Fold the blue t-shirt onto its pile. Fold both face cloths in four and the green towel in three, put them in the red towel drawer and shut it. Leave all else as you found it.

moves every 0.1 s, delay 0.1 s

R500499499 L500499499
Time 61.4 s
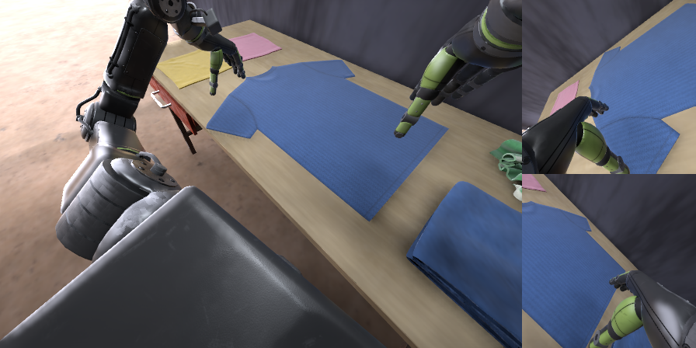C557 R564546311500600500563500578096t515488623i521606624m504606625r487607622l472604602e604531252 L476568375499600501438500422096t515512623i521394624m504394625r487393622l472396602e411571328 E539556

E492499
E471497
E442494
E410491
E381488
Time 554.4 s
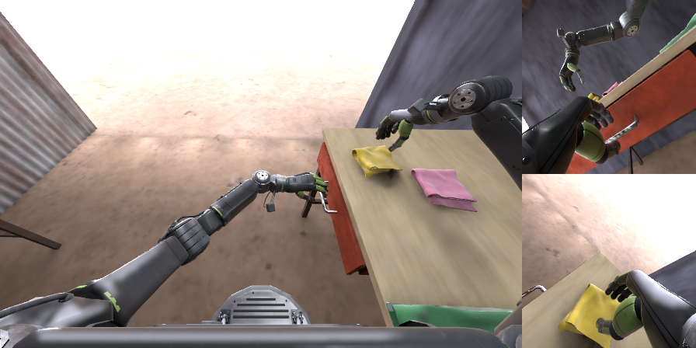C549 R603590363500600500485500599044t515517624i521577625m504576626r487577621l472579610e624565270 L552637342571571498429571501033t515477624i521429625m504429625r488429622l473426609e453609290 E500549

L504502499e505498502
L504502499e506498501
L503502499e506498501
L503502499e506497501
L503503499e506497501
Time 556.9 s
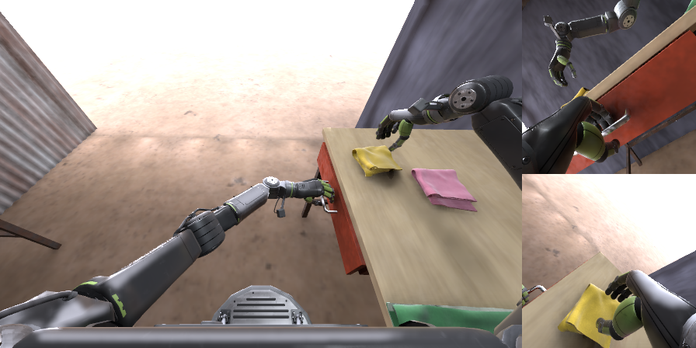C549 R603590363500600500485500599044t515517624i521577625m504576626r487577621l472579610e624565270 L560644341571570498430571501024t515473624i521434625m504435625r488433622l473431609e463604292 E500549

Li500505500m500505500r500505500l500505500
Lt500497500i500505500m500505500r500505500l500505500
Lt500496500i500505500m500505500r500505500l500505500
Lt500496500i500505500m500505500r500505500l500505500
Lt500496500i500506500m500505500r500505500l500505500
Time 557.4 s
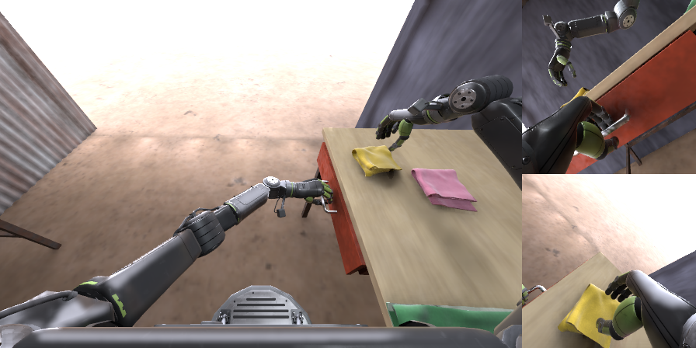C549 R603590363500600500485500599044t515517624i521577625m504576626r487577621l472579610e624565270 L560644341571571498429571501009t515467624i521442626m504444625r488442622l473440609e463604292 E500549

Lt500496500i500506500m500505500r500505500l500505500
Lt500496500i500506500m500505500r500505500l500505500
Lt500496500r500505500l500505500
Lt500496500l500502500
Lt500496500l500499500
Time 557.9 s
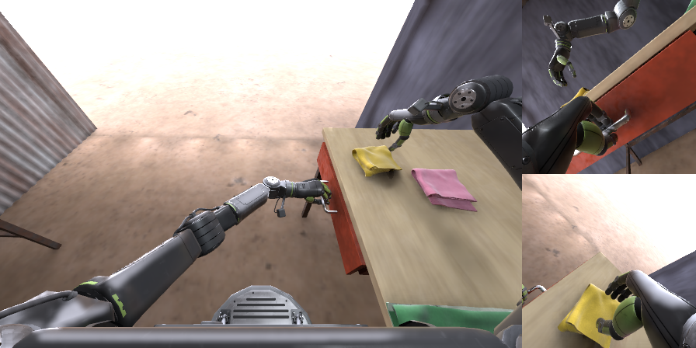C549 R603590363500600500485500599044t515517624i521577625m504576626r487577621l472579610e624565270 L560644341571571498429571501000t515462624i521449626m504449625r488449622l472445610e463604292 E500549

Lt500495500
Lt500494498i499505498m500502499r500504500l501501500
Lt501488495i499509496m500504498
Lt502482492i499513495m501505497l500503499
Li499511496l500503499
Lt502483493
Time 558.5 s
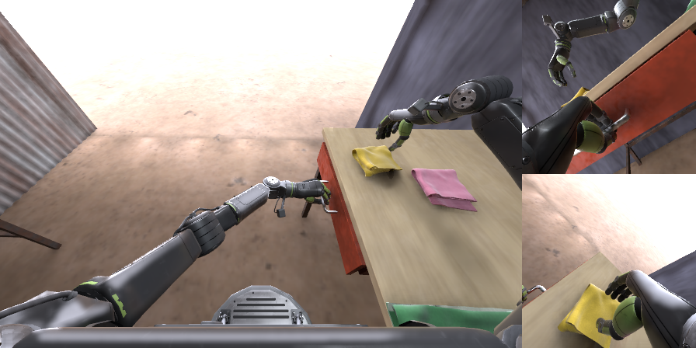C549 R603590363500600500485500599044t515517624i521577625m504576626r487577621l472579610e624565270 L560644341571571498429571501000t515459623i522450626m505452624r488453622l472445609e463604292 E500549

Lm500503499
Li498512495
hold
Lt503480491i499514494m500504498
L496498500t503476489i499516493m500505498
L493498500t504475488m500505497
L489498499
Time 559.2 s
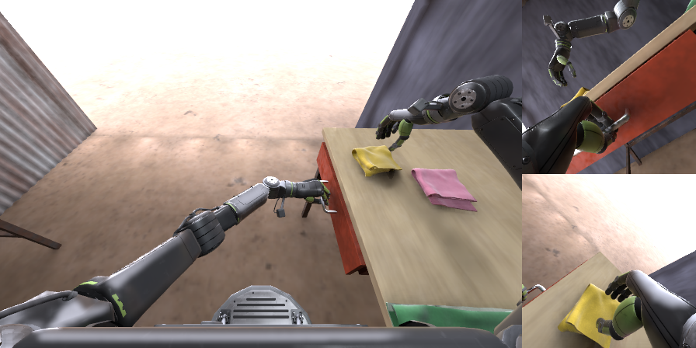C549 R603590363500600500485500599044t515517624i521577625m504576626r487577621l472579610e624565270 L559644341571571498429571501000t516458623i524451625m504454623r488453622l472445609e462605292 E500549

L487498499501500500500t503475488i495516493m501504498
L484498500
L481498500
L480498500
L480498500
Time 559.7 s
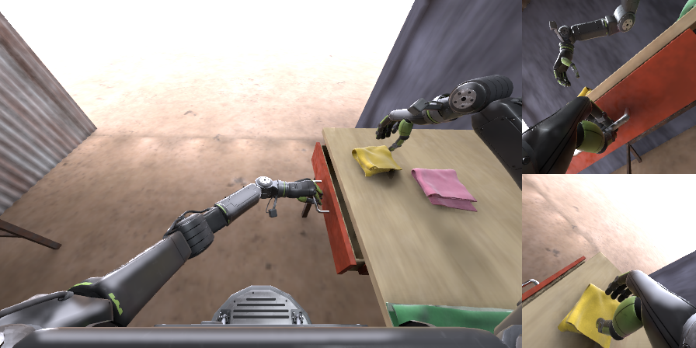C549 R603590363500600500485500599044t515517624i521577625m504576626r487577621l472579610e624565270 L550644342571571499429571502000t516458623i524450626m505455623r488453622l472445609e454607291 E500549

L480498500
L480498500
L480498500
L480498500
L481498500
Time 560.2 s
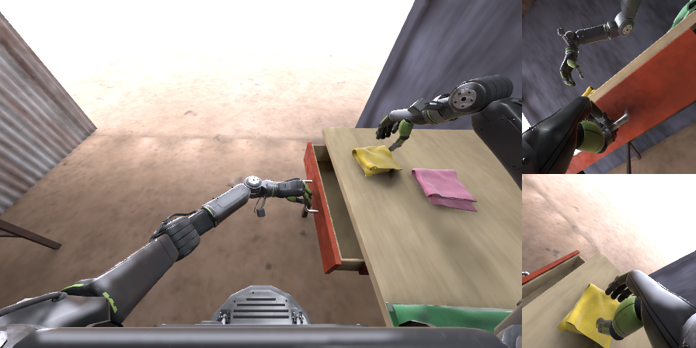C549 R603590363500600500485500599044t515517624i521577625m504576626r487577621l472579610e624565270 L541644342571571499429571502000t516458623i524450626m505455623r488453622l472445609e445610290 E500549

L481498500
L481498500
L480498500
L480498500
L480498500
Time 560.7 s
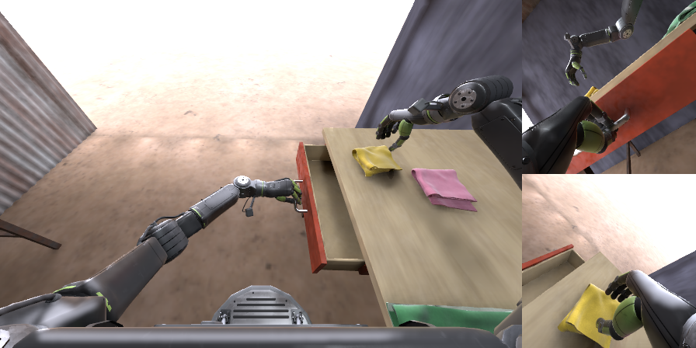C549 R603590363500600500485500599044t515517624i521577625m504576626r487577621l472579610e624565270 L531644342571571499429571502000t516458623i524450626m505455623r488453622l472445609e437611288 E500549

L481498500
L481498500
L481498500
L481498500
L480498500
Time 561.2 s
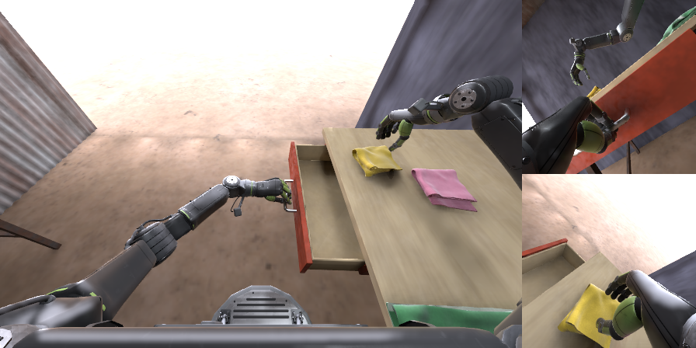C549 R603590363500600500485500599044t515517624i521577625m504576626r487577621l472579610e624565270 L521644342571571499429571502000t516458623i524450626m505455623r488453622l472445609e431611287 E500549

L480498500
L481498500
L481498500
L481499500
L481499500
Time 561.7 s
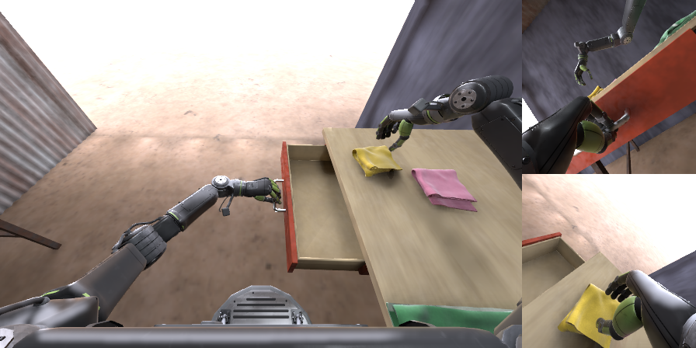C549 R603590363500600500485500599044t515517624i521577625m504576626r487577621l472579610e625565270 L512644342571571499429571502000t516458623i524450626m505455623r488453622l472445609e425611285 E500549

L483499500
L485499500
L488499500
L491499500
L495499500
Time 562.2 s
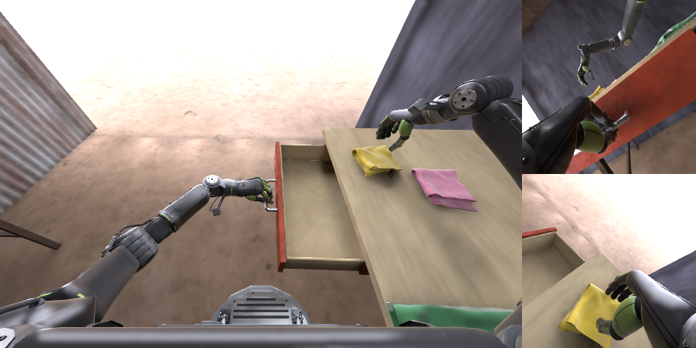C549 R603590363500600500485500599044t515517624i521577625m504576626r487577621l472579610e625565270 L506644342571571499429571502000t516458623i524450626m505455623r488453622l472445609e421611283 E500549

hold
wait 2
L496499499
L494499500
L493499500
L493499500
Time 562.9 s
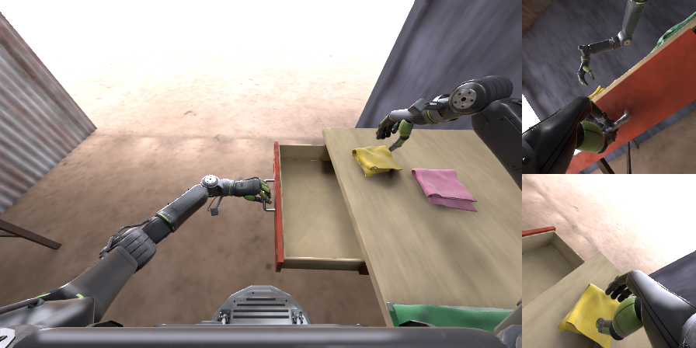C549 R603590363500600500485500599044t515517624i521577625m504576626r487577621l472579610e625565270 L504644342571571498429571502000t516458623i524450626m505455623r488453622l472445609e420611283 E500549

L492499500
L492499500
L493499500
L493499500
L493499500
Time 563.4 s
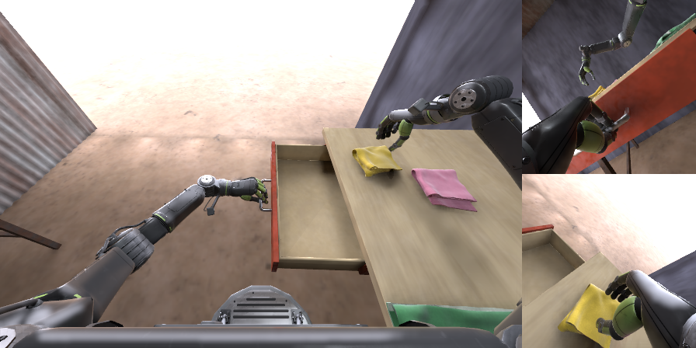C549 R603590363500600500485500599044t515517624i521577625m504576626r487577621l472579610e625565270 L501644343571571499429571502000t516458623i524450626m505455623r488453622l472445609e419610283 E500549

L493499500
L493499500
L493499500
L492499500
L492499500
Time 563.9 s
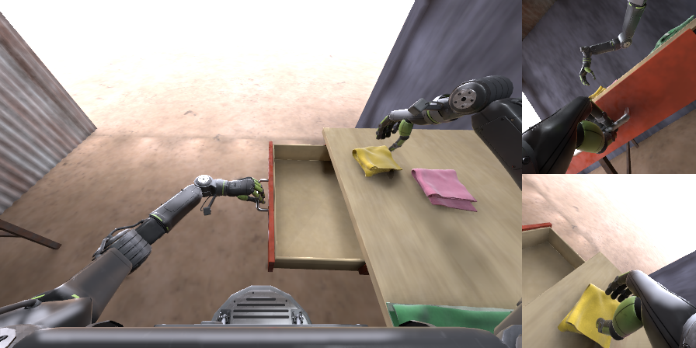C549 R603590363500600500485500599044t515517624i521577625m504576626r487577621l472579610e625565270 L498644343571571499429571502000t516458623i524450626m505455623r488453622l472445609e417610282 E500549

L493499500
L493499500
L493499500
L493499500
L493499500
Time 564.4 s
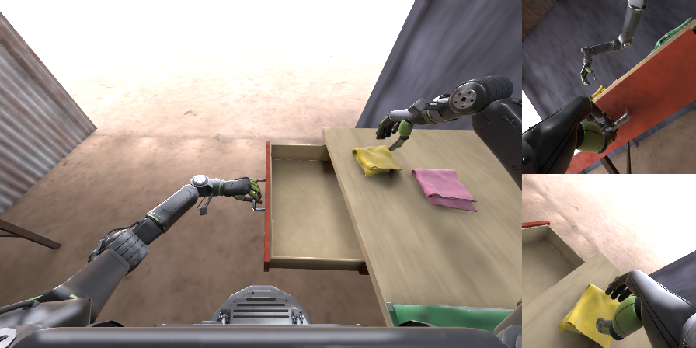C549 R603590363500600500485500599044t515517624i521577625m504576626r487577621l472579610e625565270 L495644343571571498429571502000t516458623i524450626m505455623r488453622l472445609e416610281 E500549

L492499500
L492499500
L493499500
L493499500
L493499500
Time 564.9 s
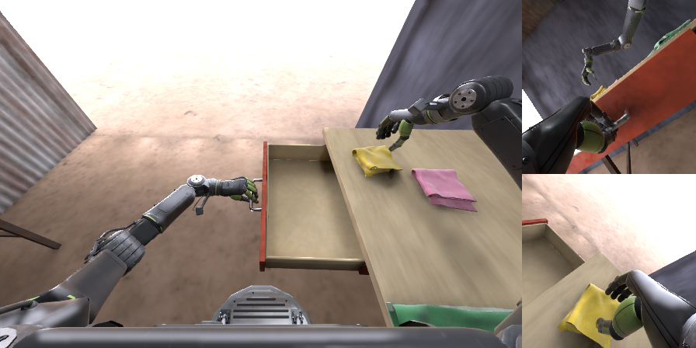C549 R603590363500600500485500599044t515517624i521577625m504576626r487577621l472579610e625565270 L492644343571571499429571502000t516458623i524450626m505455623r488453622l472445609e414610281 E500549

L493499500
L493499500
L492499500
L492499500
L493499500
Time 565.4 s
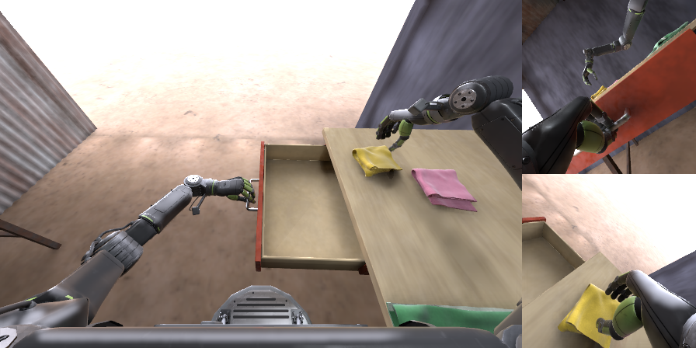C549 R603590363500600500485500599044t515517624i521577625m504576626r487577621l472579610e625565270 L489644343571571499429571502000t516458623i524450626m505455623r488453622l472445609e413609280 E500549

L493499500
L493499500
L492499500
L493499500
L493499500
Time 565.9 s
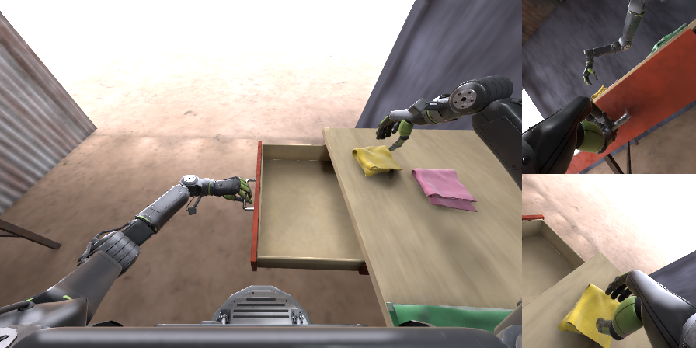C549 R603590363500600500485500599044t515517624i521577625m504576626r487577621l472579610e625565270 L486644343571571499429571502000t516458623i524450626m505455623r488453622l472445609e412609280 E500549

L493499500
L492499500
L493499500
L493499500
L493499500
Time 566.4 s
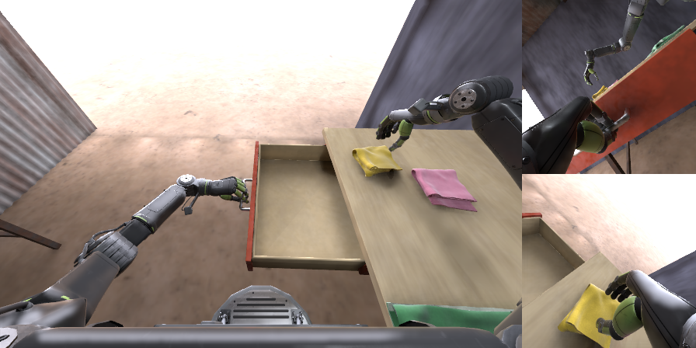C549 R603590363500600500485500599044t515517624i521577625m504576626r487577621l472579610e625565270 L483644343571571499429571502000t516458623i524450626m505455623r488453622l472445609e411609280 E500549

L492499500
L492499500
L493499500
L493499500
L493499500
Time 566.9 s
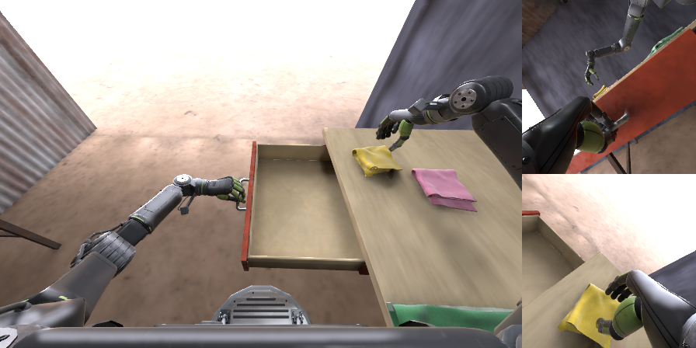C549 R603590363500600500485500599044t515517624i521577625m504576626r487577621l472579610e625565270 L479644343571571499429571502000t516458623i524450626m505455623r488453622l472445609e409608279 E500549

L493499500
L493500500
L493500500
L493499500
L492499500
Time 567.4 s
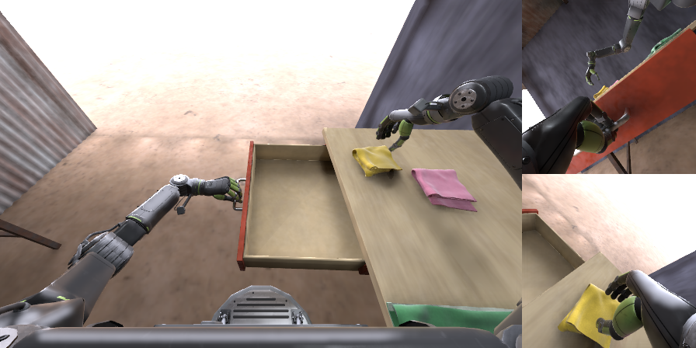C549 R603590363500600500485500599044t515517624i521577625m504576626r487577621l472579610e625565270 L476644343571571499429571502000t516458623i524450626m505455623r488453622l472445609e408608279 E500549

L492500500
L493500500
L493499500
L492499500
L492500500
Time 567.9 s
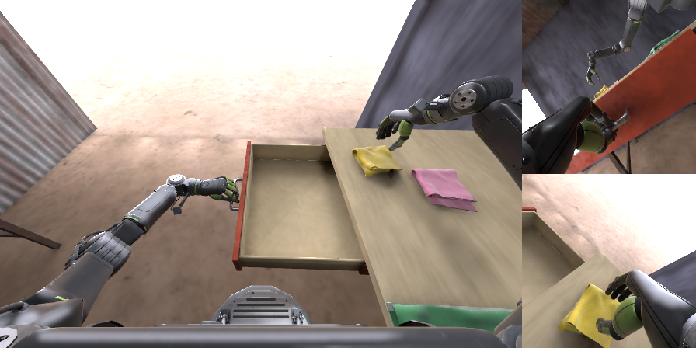C549 R603590363500600500485500599044t515517624i521577625m504576626r487577621l472579610e625565270 L473644343571571499429571502000t516458623i524450626m505455623r488453622l472445609e407607279 E500549

L493500500
L493500500
L493500500
L493500500
L490500500500499500500
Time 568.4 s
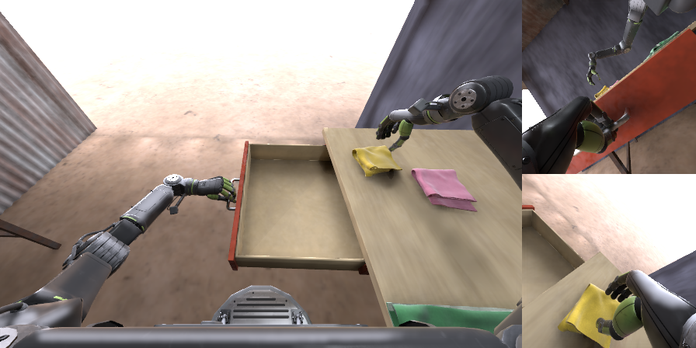C549 R603590363500600500485500599044t515517624i521577625m504576626r487577621l472579610e624565270 L470644343571571498429571502000t516458623i524449626m505455623r488453622l472445609e407607279 E500549

L499499499500500500500
hold
hold
hold
hold
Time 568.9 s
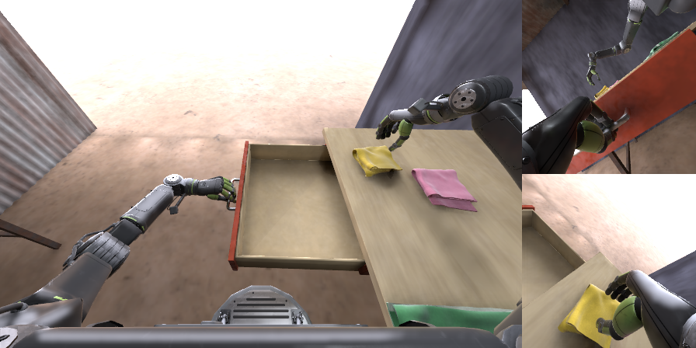C549 R603590363500600500485500599044t515517624i521577625m504576626r487577621l472579610e625565270 L471644343571571498429571502000t516457623i524449626m505455623r488453622l472445609e407607279 E500549

L500499499
hold
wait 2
Lt501484493i497511495m500502498
Lt500496499i499503499m500501500l500501500
L499499499t500501500i500499500m500498500r500498500l500498500
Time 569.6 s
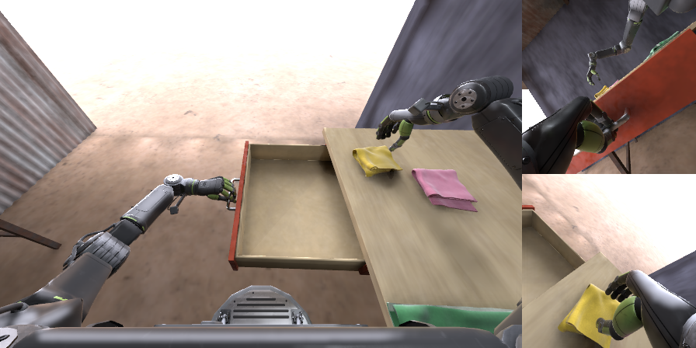C549 R603590363500600500485500599044t515517624i521577625m504576626r487577621l472579610e625565270 L471644343571571498429571502000t516459623i524449626m504455623r488453622l472446609e407607279 E500549

Lt500503500i500496501m500496500r500496500l499496500
Lt500506500i500492501m500491501r500491500l500495500
Lt499520500i500480499m500481503r500478500l500486500
Li498478496m500486501r500479501
Lt499509501i498484498m500487501r500488500
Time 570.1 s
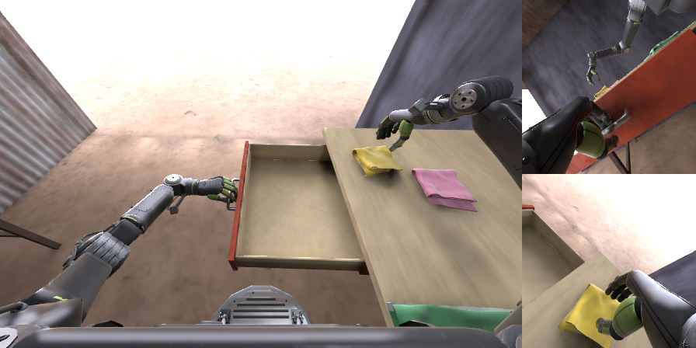C549 R603590363500600500485500599044t515517624i521577625m504576626r487577621l472579610e625565270 L471644343571571498429571502025t515476624i523433626m504438625r488433622l472432610e407607279 E500549

Li498496499m500492500r500497499l500495500
Li499501501r500500499
Lt500499500i499502501m499495501
Lm499495501
Li500501500m499494501
Lm500494501
Lm500494501
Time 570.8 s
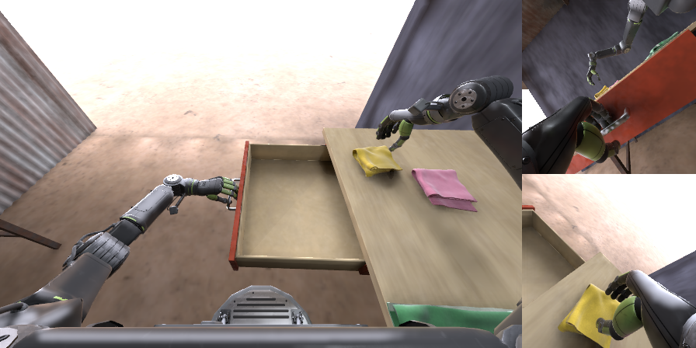C549 R603590363500600500485500599044t515517624i521577625m504576626r487577621l472579610e625565270 L471644343571571498429571502031t515476624i521430625m504430625r488430621l472428610e407607279 E500549

hold
Lm500495501
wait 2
R501501502499500500500t500497500i500502500m500503500r500502500l501503500 L499497499
R502503505 L497495500
R502506509498499499500i500502500r500502500 L495494500
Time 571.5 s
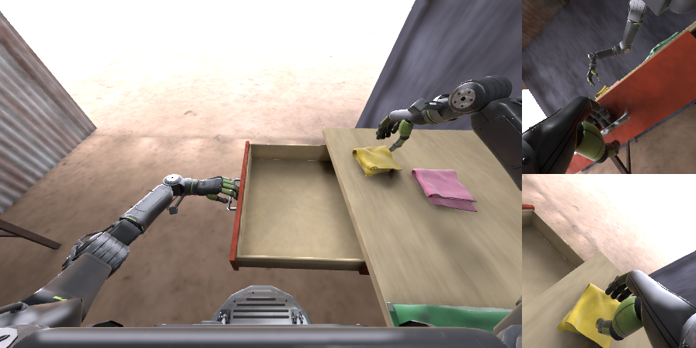C549 R604591364500600499485501599048t515515624i521578625m504579626r487579621l473582610e624565271 L470643343571571498429571502032t515476624i521430625m504427626r488430621l472428610e407607279 E500549

R503508513497498499500 L493492500m500500501
R504510517496498499500 L490491500m500503500
R505511519495499499500 L489489500m500504499
R505512519495498498500 L490488500
R504511518496498498500 L490487500
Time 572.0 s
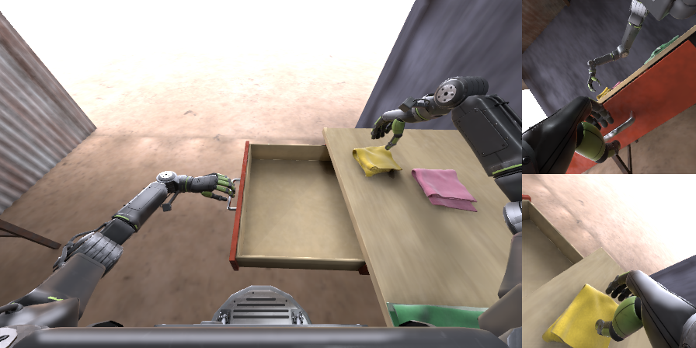C549 R607597373502600490481510598050t515514624i521579625m504579626r487580621l473582610e617566283 L466638344571571498429571502031t515476624i521430625m504430625r488430621l472428610e404605278 E500549

R503510515497499499500 L491484500500500501500
R503509511498499499500 L493481501500500503500
R502508506 L494478502500500505500
R500506503 L496476502500500506500
R499506502 L496474503501500507500e488484504
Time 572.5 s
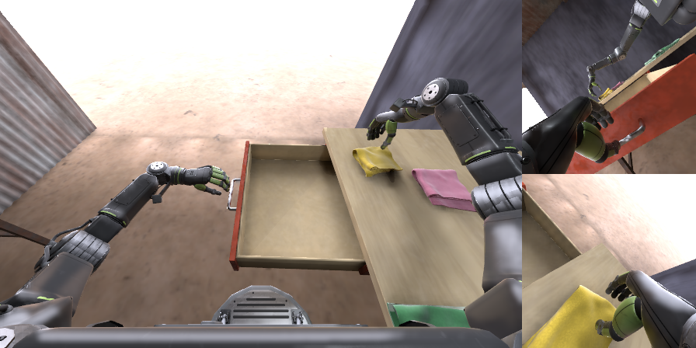C549 R608603379503599487480514597050t515514624i521579625m504579626r487580621l473582610e611566289 L462628344565576498424565502031t515476624i521430625m504430625r488430621l472428610e398600277 E500549

R499505501 L496473503501500507500e489483505
R500505501 L496473503500500506500e491484506
R500506501 L497474503500500506500
R499506501 L497474503500500507500
R499505500 L497473503500500507500
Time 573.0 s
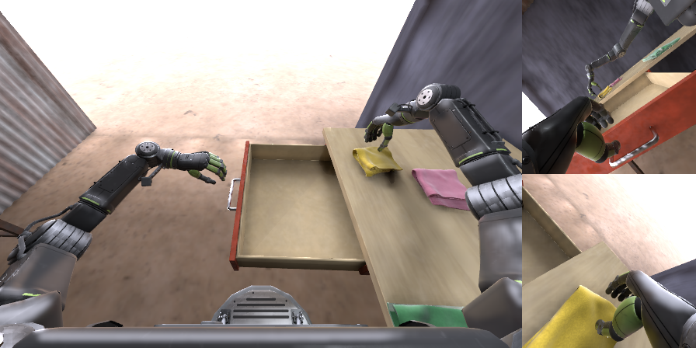C549 R608606380503599487480513597050t515514624i521579625m504579626r487580621l473582610e610568290 L460614346555584499416555502031t515476624i521430625m504430625r488430621l472428610e393591280 E500549

R499505500 L497473503500500507500
R499505501 L497474502501500506500
R499505501 L497477502501500506500
R499504500 L497480502500500505500
R499502500 L498484501500501503500
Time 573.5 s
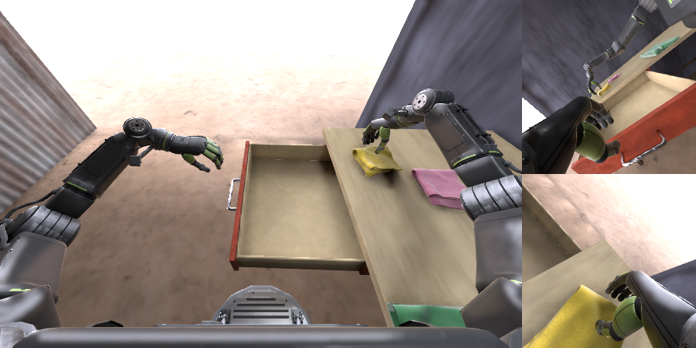C549 R608610381503599487480513597050t515514624i521579625m504579626r487580621l473582610e609569290 L458601348544590499410544502031t515476624i521430625m504430625r488430621l472428610e391583284 E500549

R500501500 L499489500500501502500
R500500499 L499494500
hold
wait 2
R499500499
R499502499
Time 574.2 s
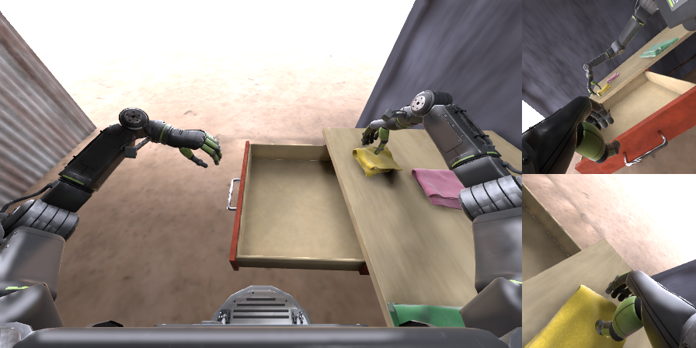C549 R608611381503599487480513597050t515514624i521579625m504579626r487580621l473582610e609569290 L458599348543590499410543503031t515476624i521430625m504430625r488430621l472428610e391582285 E500549

R499503498
R500503498
R500503498
R500503499
R500502499
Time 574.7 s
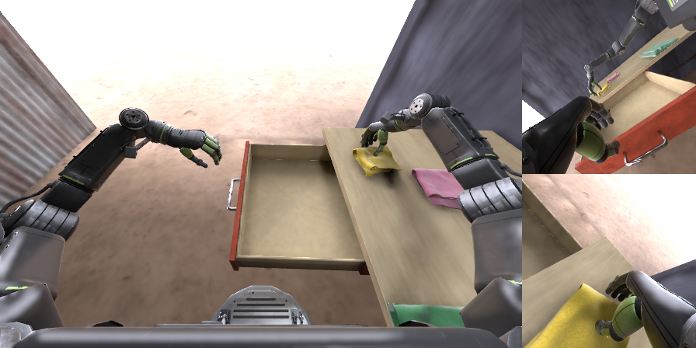C549 R608613380503599487480514597050t515514624i521579625m504579626r487580621l473582610e609570290 L458599348543590499410543503031t515476624i521430625m504430625r488430621l472428610e391582285 E500549

R499503499
R499503498
R500503498
R500504498
R500504498
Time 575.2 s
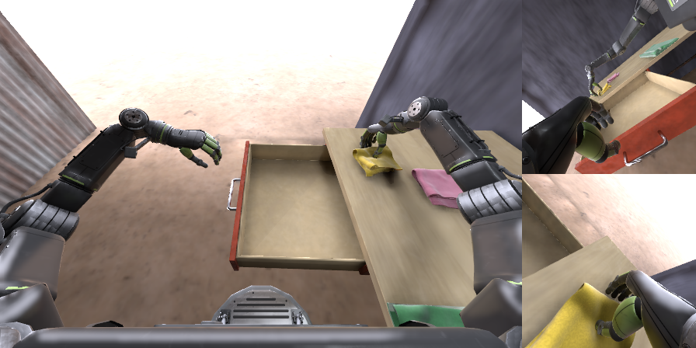C549 R608615380503599487480513597050t515514624i521579625m504579626r487580621l473582610e609571290 L458599349543590499410543503031t515476624i521430625m504430625r488430621l472428610e392582285 E500549

hold
R500503499
hold
R500503498t500501500
hold
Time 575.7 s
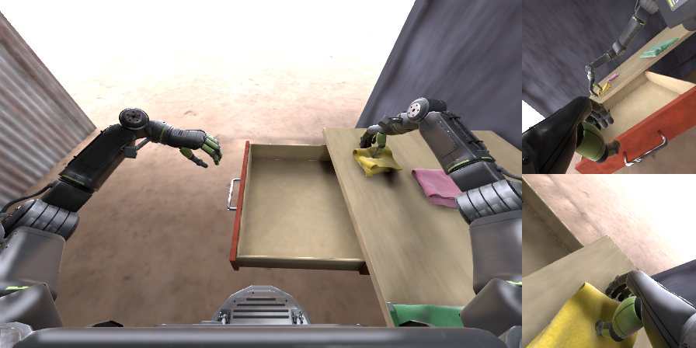C549 R608615380503599487480514597050t515514624i521579625m504579626r487580621l473582610e609571290 L458599349543590499410543503031t515476624i521430625m504430625r488430621l472428610e392582285 E500549

hold
Rt500505500i500495500m500494500r500495500l500497500
hold
R500503499500500500500i500495500m500494500r500495500l500497500
Rt501505500i500495500m500494500r500495500l500497500
Ri500495500m500494500r500495500l500497500
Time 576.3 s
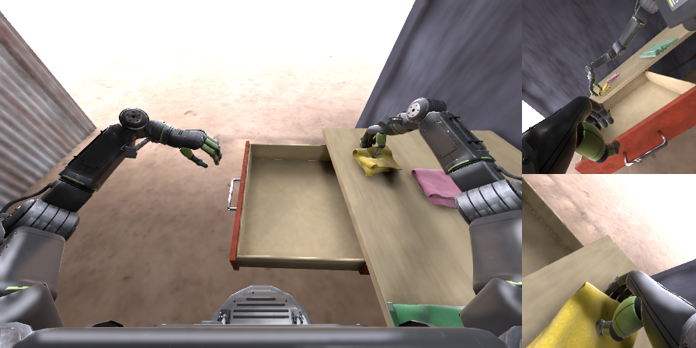C549 R608615381503599486480514597042t514515624i521573625m504572626r487573621l473578610e609571290 L458599349543590499410543503031t515476624i521430625m504430625r488430621l472428610e392582286 E500549

Ri500495500m500494500r500495500l500497500
R501504499t500501500i500495500m500494500r500495500l500497500
Ri500495500m500494500r500495500l500497500
R500504498t500501500i500494500m500494500r500495500l500496500
Ri500494500m500494500r500495500l500496500
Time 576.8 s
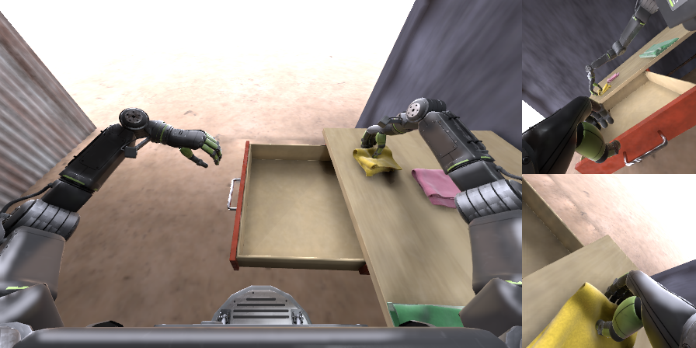C549 R608615381503599486480514597034t514514624i521565626m504562626r487565621l473573610e609571290 L458599349543590499410543503031t515476624i521430625m504430625r488430621l472428610e392582286 E500549

R501504498i500494500m500494499r500495500l500496500
Ri500494499m500494499r500495500l500495500
Ri500494500m500494500r500495500l500495500
R501505498i500494500m500495500r500495500l500495500
Ri500495500m500495500r500495500l500494500
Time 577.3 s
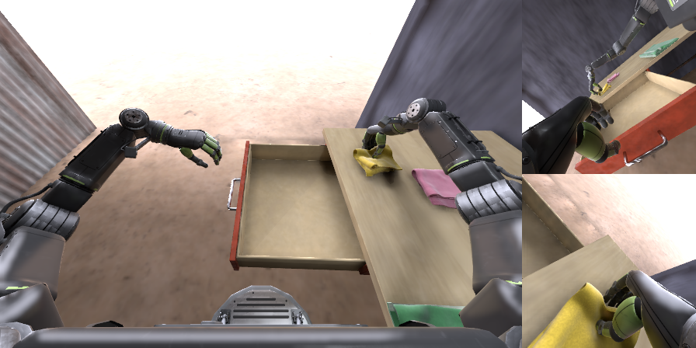C549 R608615381503599486480514597026t514514624i521557626m504554626r487557622l472566610e609571290 L458599349543590499410543503031t515476624i521430625m504430625r488430621l472428610e392582285 E500549

Ri500493499m500494499r500495500l500494500
Ri500493499m500494499r500495500l500494500
Ri500494499r500495500l500494500
Rt501512499r500494500l500490500
Rt502526496i499490496m501494497l500491500
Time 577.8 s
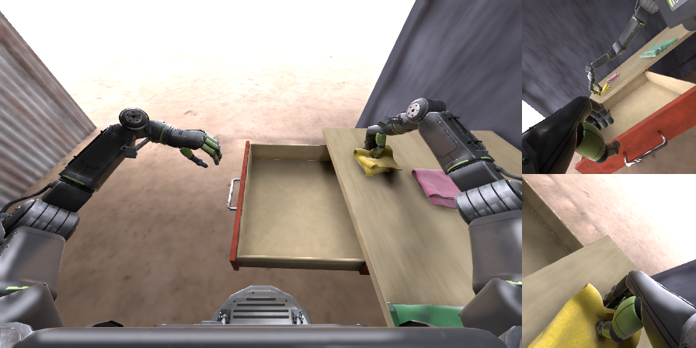C549 R608615381503599487480514597021t514513624i521550626m504549626r487550622l472555610e609571290 L458600349543590499410543503031t515476624i521430625m504430625r488430621l472428610e392582285 E500549

Rt503539490i498484492m501490495
Rt504541487i498482491m501489494
Rt504537488i498484492
R500505500t505536488i498483492
hold
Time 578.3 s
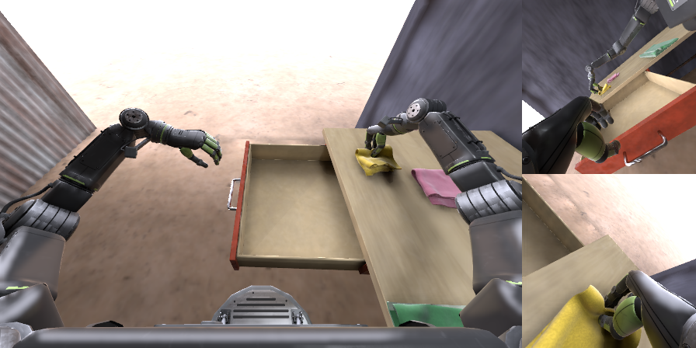C549 R608615381503599486480514597007t514524624i520546624m507545624r487547622l472549610e609571290 L458599349543590499410543503031t515476624i521430625m504430625r488430621l472428610e392582286 E500549

Rt505536487i498483491
R501504499t505537487
hold
Rt505537486
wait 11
R500499498
R500497496
R500493495
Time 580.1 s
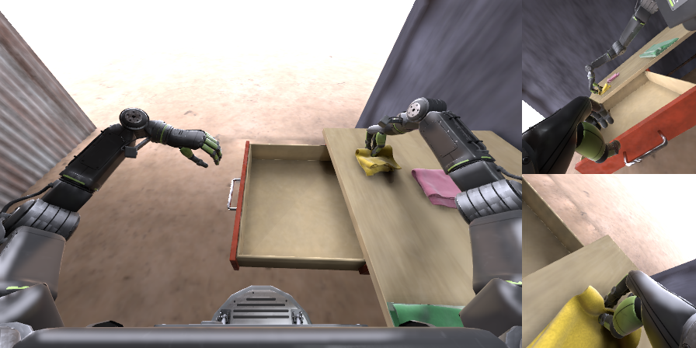C549 R608615380503599486480514597006t514525624i521546624m507546625r487548622l472549610e610571289 L458600349543590499410543503031t515476624i521430625m504430625r488430621l472428610e392582286 E500549

R499488493
R499482491
R499479490
R497478490
R496478490499500500500
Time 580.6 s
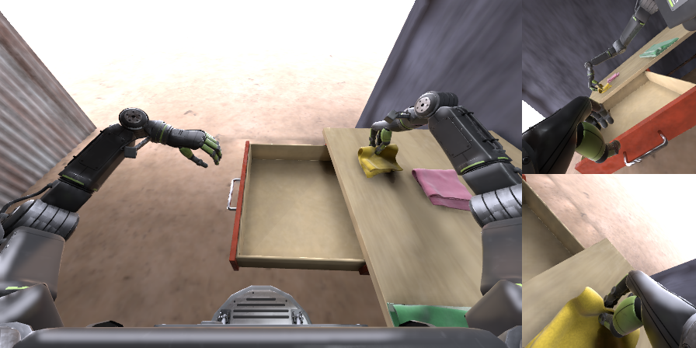C549 R608606376503599487480513597006t514526624i521547624m507546625r487548622l472549610e614569286 L458599349543590499410543503031t515476624i521430625m504430625r488430621l472428610e391582285 E500549

R496479490498500500500
R495479489
R494480488499500500500
R494480488498500500500
R493480489
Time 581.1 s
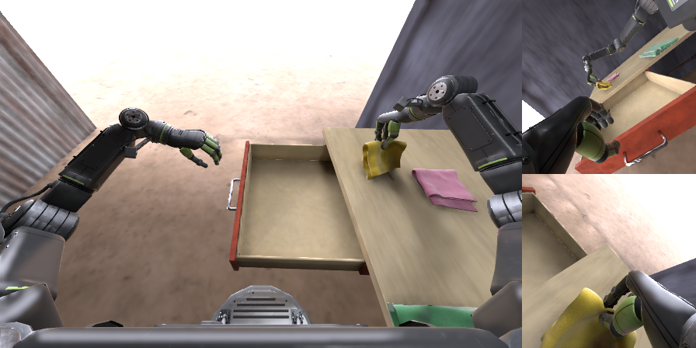C549 R605596370503599485480516597006t514526624i521547624m507546625r487548622l472549610e616566283 L458599349543590499410543503031t515476624i521430625m504430625r488430621l472428610e391582285 E500549

R491481491498501500500
R489482492497502500500
R487482492496503500500
R486482493496504500500
R486483494496504501500
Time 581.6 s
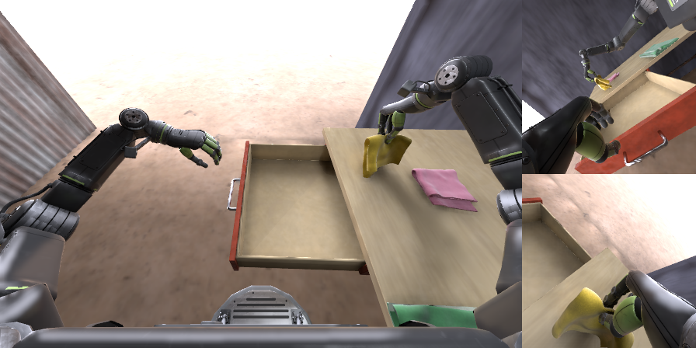C549 R599586366502598479485521597006t514526624i521546624m507546625r487548622l472549610e616562285 L458599349543590499410543503031t515476624i521430625m504430625r488430621l472428610e391582285 E500549

R488485494497504501500
R489487495497503500500
R491490496497502500500
R494493496
R497495497499501500500
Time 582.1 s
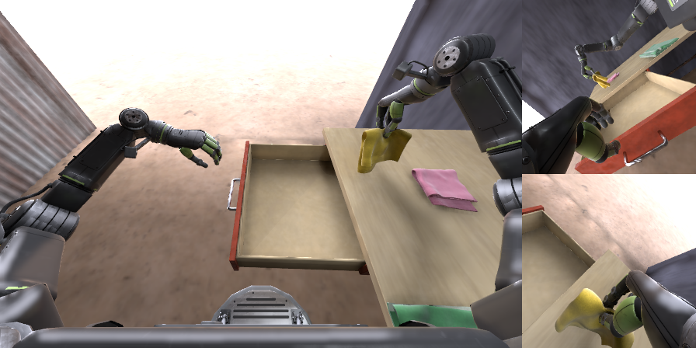C549 R594580363500597474489525596005t514526624i521546624m507546625r487548622l472549610e614560287 L458599349543590499410543503031t515476624i521430625m504430625r488430621l472428610e392582285 E500549

hold
hold
hold
hold
hold
